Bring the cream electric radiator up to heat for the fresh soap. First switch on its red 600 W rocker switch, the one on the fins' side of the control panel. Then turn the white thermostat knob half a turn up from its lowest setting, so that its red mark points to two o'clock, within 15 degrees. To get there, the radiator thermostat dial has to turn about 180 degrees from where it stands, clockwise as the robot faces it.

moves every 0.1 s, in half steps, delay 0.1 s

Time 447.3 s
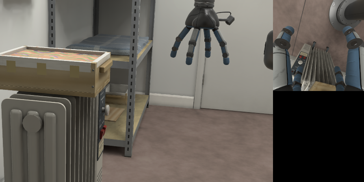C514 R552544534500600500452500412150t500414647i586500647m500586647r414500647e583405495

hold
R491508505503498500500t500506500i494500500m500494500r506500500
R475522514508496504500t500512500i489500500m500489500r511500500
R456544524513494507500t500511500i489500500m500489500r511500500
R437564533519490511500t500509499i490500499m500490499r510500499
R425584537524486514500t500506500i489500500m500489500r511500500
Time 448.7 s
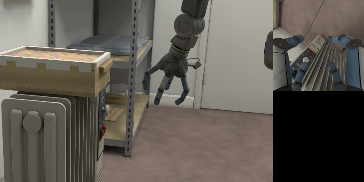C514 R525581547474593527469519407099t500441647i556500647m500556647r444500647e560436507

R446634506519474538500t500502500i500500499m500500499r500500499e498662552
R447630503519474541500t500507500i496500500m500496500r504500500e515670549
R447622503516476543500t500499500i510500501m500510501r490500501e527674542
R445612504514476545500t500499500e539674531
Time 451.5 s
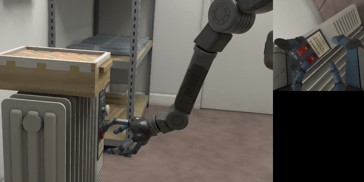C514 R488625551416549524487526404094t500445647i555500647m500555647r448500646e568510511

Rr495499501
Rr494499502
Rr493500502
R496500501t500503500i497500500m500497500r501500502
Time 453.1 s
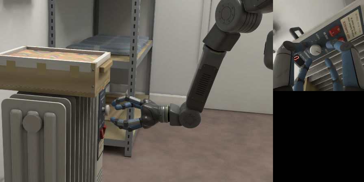C514 R489599553402508516487526404058t500463647i537500647m500537647r463500646e573510516

R498494501
hold
hold
hold
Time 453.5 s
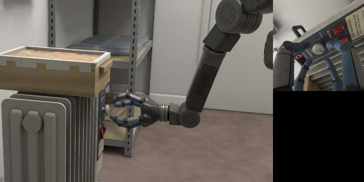C514 R489598553401505515487526404058t500463647i537500647m500537647r463500646e574510515

R484500502t500505500i495500500m500495500r505500500
R471500505
R464500505t500505500i495500500m500495500
R468500504t500505500i494500500m500494500r505500500
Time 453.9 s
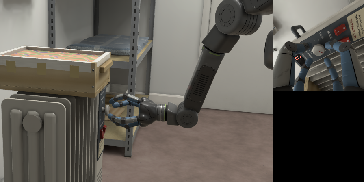C514 R486598554401505515487526404050t500467647i534500647m500534647r466500646e573511515

R476502501t500505500i495500500m500495500r505500500
R486502501t500505500i495500500m500494500r505500500
R491500502t500505500i494500500m500494500r505500500
Rt500505500i494500500m500494500r505500500
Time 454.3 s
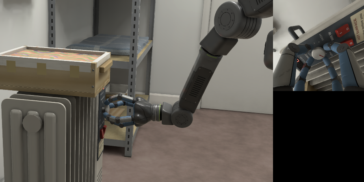C514 R482598554401505515487526404038t500473647i528500647m500528647r471500646e572514512

Rt500505500i494500500m500494500r505500500
Rt500500499i499500500m500500499r505500500
Rt500507496i490500495m500489495r509500496
R498500501498500501500t500514493i480500490m500479490r519500491
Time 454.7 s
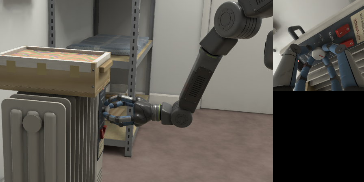C514 R482598554401505515487526404035t500475647i525500647m500526647r474500647e572514512

R498500501492500503500t500519491i473500485m500472485r526500486
R500500500482500503500
R500500500464502505500
R500500500443504508500m499473486
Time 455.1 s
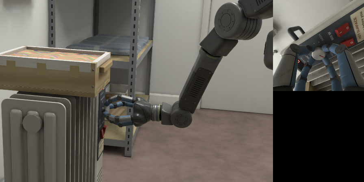C514 R482598554401505515486521403031t500477646i523500646m501524646r476500646e573514512

R500500500414504513500e513502507
R500500500391506516500
R500500500373506519500
R500500500362508521500
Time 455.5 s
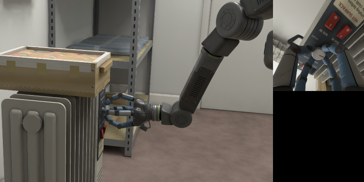C514 R482598554401505515484474405031t500477646i523499646m501524646r476500646e574514513

R500500500358508522500
R500500500355508521500i475502487m498474487r524499487
R498500501353508523500
R498500501353508523500
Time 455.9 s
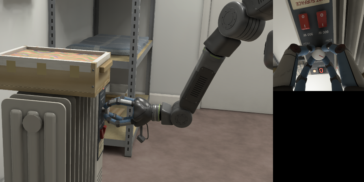C514 R482598554401505515488414451031t500477646i523499646m501524646r476500646e576514514

R500500503353508523500
R500498503355508521500
R500498503355508521500
R500500503355508521500
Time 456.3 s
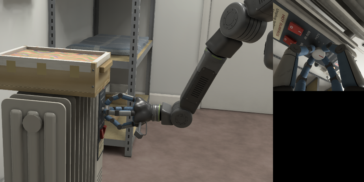C514 R482598554401505514501407537031t500477646i523500646m500524646r476499646e577515514

R500500503362508521500e515504506
R500500503375508518500
R500500503397506514500
R500500503420506511500
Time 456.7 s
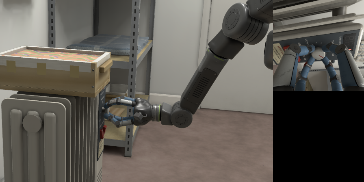C514 R482598554401504514510447584031t500477646i523500645m499524646r476499646e579516515

R500500503449504506500
Rm501475487r525501486
hold
hold
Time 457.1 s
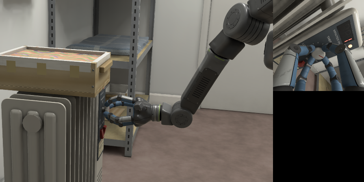C514 R482598554401504514513473596031t500477646i523500645m499524646r476499646e580516515

hold
hold
R501500502t500509496i487501495m500487494r513500494
R506500501t500499500i499500500m500499500r501500500
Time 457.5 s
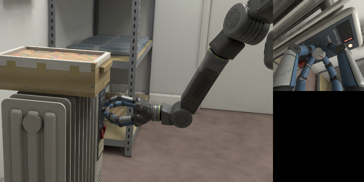C514 R482598554401504514513474596031t500477646i523500645m500524646r476500646e580516515

R517500499i501500500m500501500r499500500
R530498497t500499500i501500500m500502500r499500500
R555498493t500499500i502500500m500502500r498500500
R575496490t500495500i506500500m500506500r494500500
